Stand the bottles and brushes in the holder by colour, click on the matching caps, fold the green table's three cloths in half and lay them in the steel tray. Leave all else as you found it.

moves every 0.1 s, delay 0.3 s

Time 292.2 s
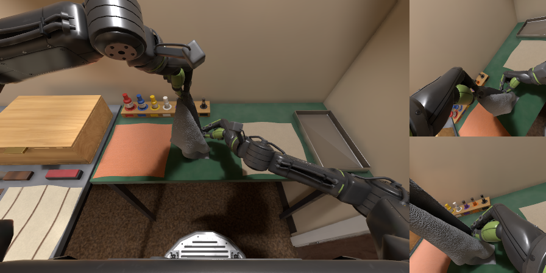C552 R498615343416550522525500597000t515537626i524550625m507551627r490541565l479539559e602600280 L487568337503600505458506409000t506452622i519456623m506455562r490457556l478458551e400536300 E500552

Rr500500497
Rr500500497l500500498
R501496499500500498500l500500498 L498499500
R502491498500500496500r500501497l500501498 L495498501
R504486497500499493500 L492498503500501500500
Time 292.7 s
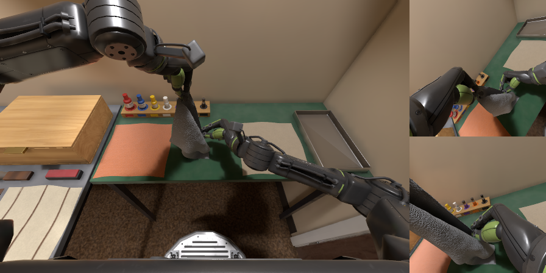C552 R498615343416550522525500597000t514537626i524550626m507550626r490540560l479539555e602600280 L487568337503600505458506409000t506452622i519456623m506455562r490457556l478458551e400536300 E500552

R505482496500498491500l500501499e505479514 L489498505
R506479496500498490500r499501499l500501499e505476516 L487497505501501500500
R506478495499498491500e504478513 L487497505501502500500
R506478494499499491500r500501499l500501499e503480512 L487498505
R506478495500499491500r500501499e502480512 L488498505501501500500
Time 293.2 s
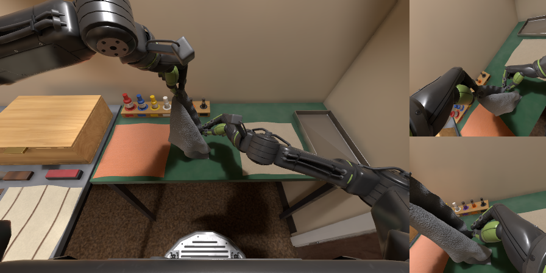C552 R500609342422559520523497597000t514537626i524550626m507550626r490541557l479540552e604594284 L483568339503600505457506410000t506452622i519456623m506455562r490457556l478458551e397537299 E500552

R505479495500498492500 L487498505501501500500
R504478495500498493500 L487498506501502500500
R503477495500499493500 L488498506
R502477495500499493500 L488497505501501500500
R501477495500499493500 L487497505501502500500
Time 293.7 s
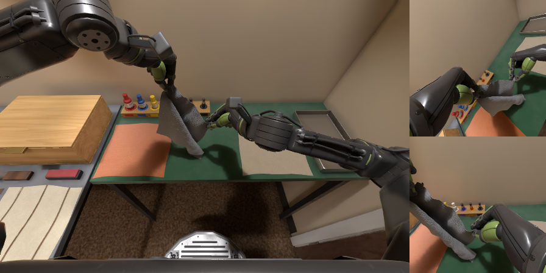C552 R504598340432571518519494598000t514537626i524550626m507550626r490542556l478542551e605582290 L476567343503600507455507411000t506452622i519456623m506455562r490457556l478458551e392539295 E500552

R500477496500499494500 L487497505
R499477496500498494500e493478512 L488497505500501500500
R498477496499498493500 L488498505501502500500
R498477497500499493500 L488498505
R496477497500499494500 L487498505501501500500
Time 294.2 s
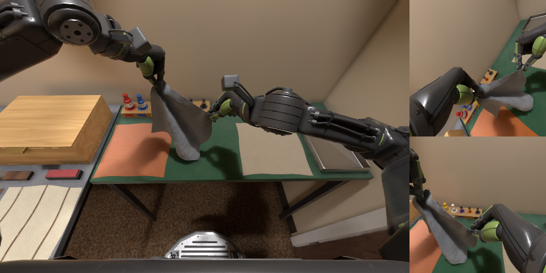C552 R505586338441579516516492598000t514537626i524550626m507550626r490542556l478542551e603573297 L469566346503600508452508413000t506452622i519456623m506455562r490457556l478458551e388541291 E500552

R495478497500499494500 L488497506
R494478498500499493500 L488497506500502501500
R494479499500499493500 L489497505500502501500
R494482499500499494500 L489498504501501500500
R496485499500499495500 L491498503
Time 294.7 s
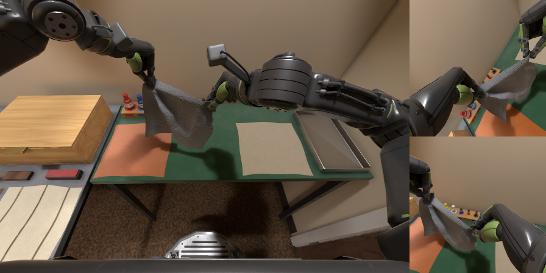C552 R503574337451586515513490599000t514538626i524550626m507550626r490542556l478542551e597562303 L462565350503600509450509414000t506452622i519456623m506455562r490457556l478458551e385542288 E500552

R497489498500499497500 L494498502501501500500
R498493498500500499500
hold
R502498500500500500500 L501499499
Lt507506503i498490504m500501503r500501502l501501502
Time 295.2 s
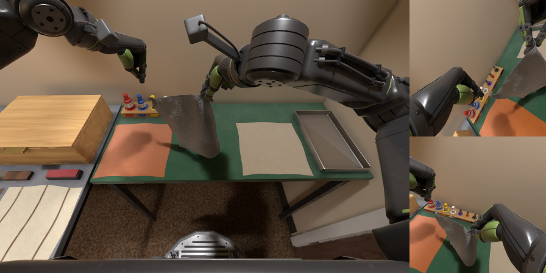C552 R501567337459590513510490599000t514538626i524550626m507550626r490542556l478542551e590553308 L457565352503599510448510415000t509451622i519460622m506455562r490457556l478458551e383543286 E500552

R501499499 Lm500501507r500502506l501502504
Lm500501508r500502507l501502506
Lm500501507r500501506l501501505
Lt507504502i499492503m500500505r500501504l500500504
Lr500501503
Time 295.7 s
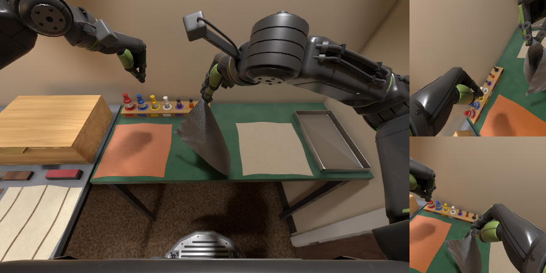C552 R501567337459590513510490599000t514538626i524550626m507550626r490542556l478542551e590553308 L457565352503599510448510415000t508453623i518457623m506456567r490459559l479460554e383543286 E500552

Lt506504502m500500502
Li500492503r500500501
Lm500500501l501500501
Lt505505501
Li500492503m500500501
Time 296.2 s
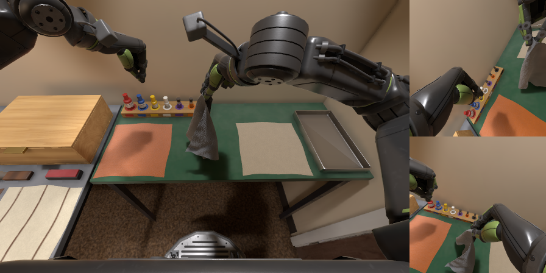C552 R501567337459590513510490599000t514538626i524550626m507550626r490542556l478542551e590553308 L457565352503599510448510415000t507453622i518457623m506456573r490460565l478461559e383543286 E500552

hold
hold
Li501493503
Lt504504502
Lt504503501i501494502
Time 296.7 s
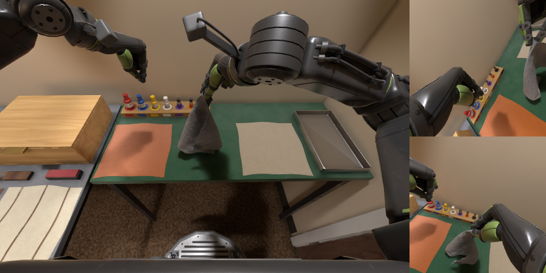C552 R501567337459590513510490599000t514538626i524550626m507550626r490542556l478542551e590553308 L457565352503599510448510415000t508453622i519456623m506456574r490460566l479461560e383543286 E500552

Lt503500500i501498501m500500498r500500498l500500498
Li501498501m500500497r500500497
Lm500500497l500500497
Lt502503501i500496501m500500497r500499498
Lt502504502i500495502m500500499r500499500l500500499
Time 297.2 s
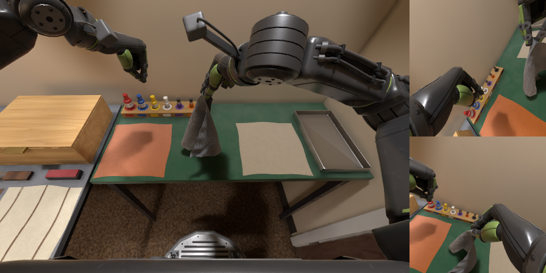C552 R501567337459590513510490599000t514538626i524550626m507550626r490542556l478542551e590553308 L457565352503599510448510415000t509453621i520455624m506456573r490460565l479461559e383543286 E500552

Lm500500501l500500501
Lt503503501m500500502r500500502
Lt503504501i501494502m500500502l500500502
Lt502504501m500500502
Lt502502501i501496501m500500501r500500501
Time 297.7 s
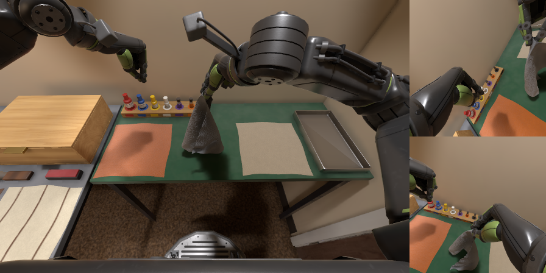C552 R501567337459590513510490599000t514538626i524550626m507550626r490542556l478542551e590553308 L457565352503599510448510415000t509454622i520454624m506456571r490459563l478460557e383543286 E500552

Lt502500500i500499500
Lt502497499i500501499m500500499r500500499l501500499
Lt502499500i500498501
Lm500500499
Lm500500499
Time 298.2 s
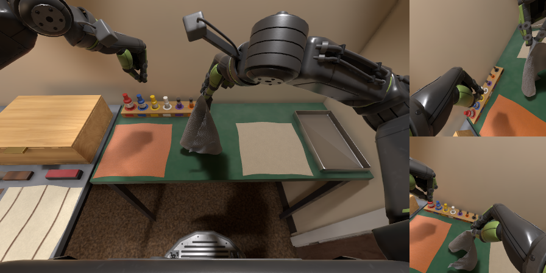C552 R501567337459590513510490599000t514538626i524550626m507550626r490542556l478542551e590553308 L457565352503599510448510415000t509456622i521453624m506456573r490459565l478460559e383543286 E500552

hold
Lt502499500i501500500m500500499
Li500501500m500500499r500500499l500500499
Li499500500
Li500499500
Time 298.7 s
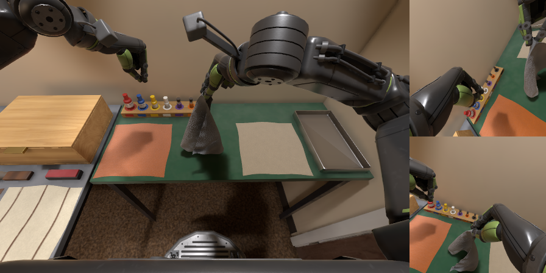C552 R501567337459590513510490599000t514538626i524550626m507550626r490542556l478542551e590553308 L457565352503599510448510415000t510456622i521451625m506456572r490459564l479461558e383543286 E500552

Lt502498500i500501500m500500499r500500499
Lt502500500i501500500l500500499
Lt502501501i500498501m500500501r500499500l501500500
Lt502499500i500501500m500500501r500500501
Lm500500499r500500499
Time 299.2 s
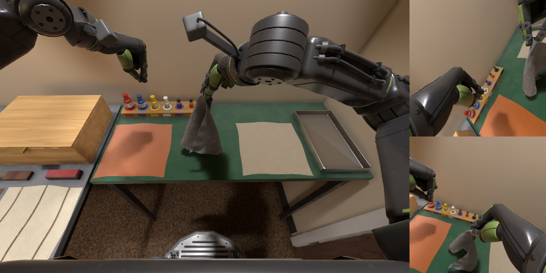C552 R501567337459590513510490599000t514538626i524550626m507550626r490542556l478542551e590553308 L457565352503599510448510415000t510455622i521452625m506456570r490460563l479461557e383543286 E500552

Lr500500499l500500499
Lt502498499
Lm500500499r500499499
hold
Lm500500499l500499499
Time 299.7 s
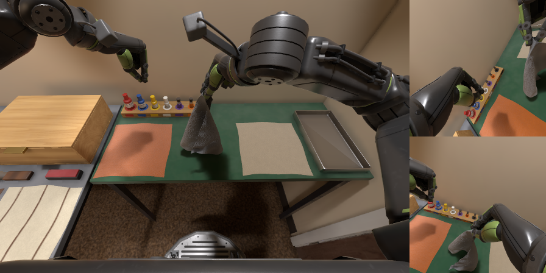C552 R501567337459590513510490599000t514538626i524550626m507550626r490542556l478542551e590553308 L457565352503599510448510415000t510455623i521451625m506456570r490459562l479460556e383543286 E500552

Lr500500499
Lt501502501i500498501m500500501
Lt499515504i500483504m499500516
Lt501533505i503463504m498487541r500500502l500501501
Lt502542502i503454500m499456552r500502503l500500502
Lt503542498i503461496m501444539r500501505l500500502
Lt503528496r500501503l500500502
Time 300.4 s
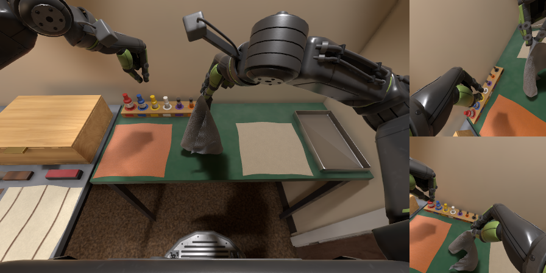C552 R501567337459590513510490599000t514538626i524550626m507550626r490542556l478542551e590553308 L457565352503599510448510415000t510462625i522442628m506458578r490459561l479460555e383543286 E500552

Lt502516496i501488496m501479501
Li500495498m500488499r500500501l500500502
hold
L502500498499500499500t500487501i499507500m500511500l501501502
L504503495498499497500t500481502i500509500m500512500
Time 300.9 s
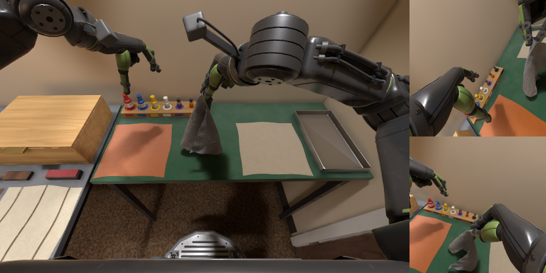C552 R501567337459590513510490599000t514538626i524550626m507550626r490542556l478542551e590553308 L457565352503599510448510415096t514510623i525397625m506400625r490460565l478460558e383543286 E500552

L506506492497497494500t501483501i499509499m500512500
L508509489496496491500t501487500i499509499m500512500
L510512487496496490500t501488500i499511500m500512500
L511513487495496489500t500487500i500513500m500512500e494505492
L511512487495495489500t500489500i500512500m500512500e495506493
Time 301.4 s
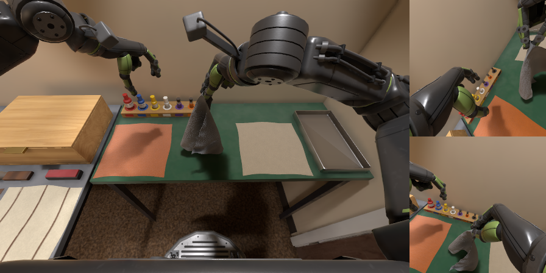C552 R501567337459590513510490599000t514538626i524550626m507550626r490542556l478542551e590553308 L459567350510599507451510413071t514494624i524408625m506408625r490460566l479461560e382545285 E500552

L511512486495495489500t500492500i500512500m500511500e495508493
L510513486495496489500t501500500i500501500m500501500e493510491
L510513487495496489500t500501500i500502500m500502500
L510513487495496489500t500500499i500501500m500502500
L511513486495496489500t500494499i500505499m500506499r500499498l500500498
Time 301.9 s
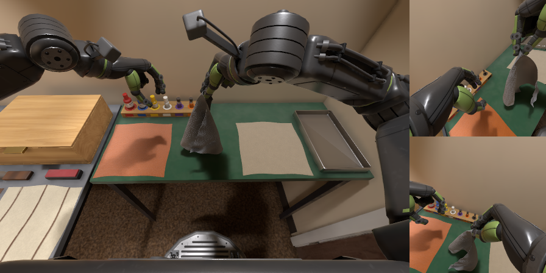C552 R501566337459590513510490599000t514538626i524550626m507550626r490542556l478542551e590553308 L465574343530595499461511409036t515478624i523427625m506428625r490460566l479461560e379548281 E500552

L511513486495495489500t500500501i500501500m501500500r499500500l500500499
L511513487495495489500t500497500i500502500m500501500r500500499
L511513487495496489500t500501500i500499500r500500501l500500501
L510513487495496490500t500495499i500502499m500503499r500499500l501500500
L510514487495496490500t500500501i500501500m500501500r500500501l500500501
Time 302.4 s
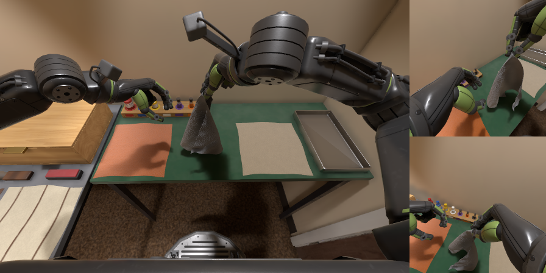C552 R501567337459590513510490599000t514538626i524550626m507550626r490542556l478542551e590553308 L472582336550586494471510405034t515477624i524428625m506430625r490460565l479461559e376554276 E500552

L511514486495496489500t500496499i500502500m500502499r500500499l500500499
L511513486495495489500t500502501i500500501m500498501r500500501l500500501
L511513486496495489500t500502500
L511513487496496490500r500500501l500500501
L510512488496497491500
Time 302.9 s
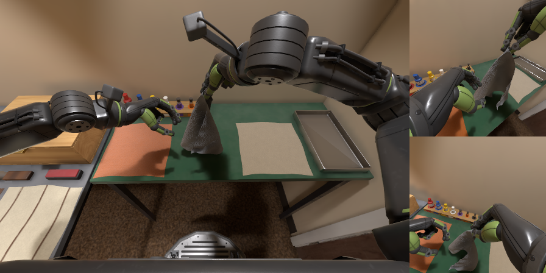C552 R501567337459590513510490599000t514538626i524550626m507550626r490542556l478542551e590553308 L478590329567573490480505402028t515474624i523430625m506432625r490460565l479461559e374560272 E500552

L508509489496497492500
L506506492497497494500
L504504495498499496500
hold
L501500499
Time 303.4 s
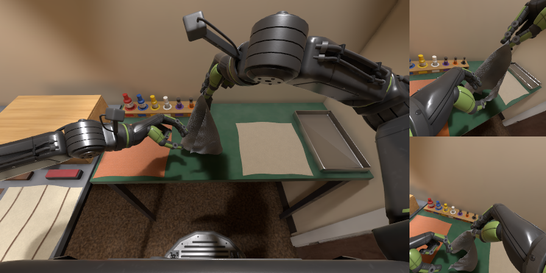C552 R501567337459590513510490599000t514538626i524550626m507550626r490542556l478542551e590553309 L483596323580559490488500401032t515477624i524429626m506430626r490460566l479461560e374566268 E500552

hold
hold
L503501499
L506503498501499500500
L508504498
L510505498
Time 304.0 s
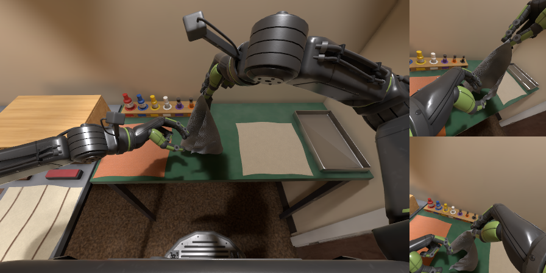C552 R501567337459590513510490599000t514538626i524550626m507550626r490542556l478542551e590553309 L484597322581557490488499401033t515477624i524429626m506430626r490460566l479461560e374568268 E500552

L510507498
L510507498
L510506498
L510506498
L509506498501500501500
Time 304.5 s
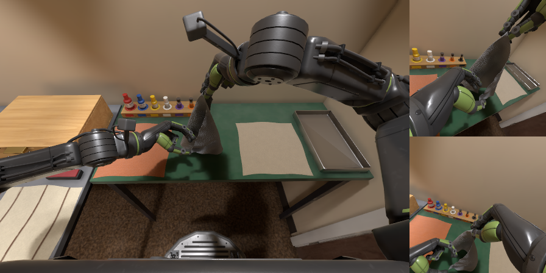C552 R501567337459590513510490599000t514538626i524550626m507550626r490542556l478542551e590553309 L488600322582557491489500401033t515477624i524429626m506430626r490460566l479461560e376573270 E500552

L508505498
L506503498e504503505
L505502498
hold
hold
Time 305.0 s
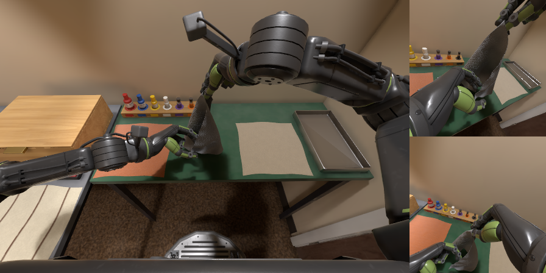C552 R501567337459590513510490599000t514538626i524550626m507550626r490542556l478542551e590553309 L493604321581558491489500401033t515477624i524429626m506430626r490460566l479461560e379578273 E500552

hold
hold
hold
hold
hold
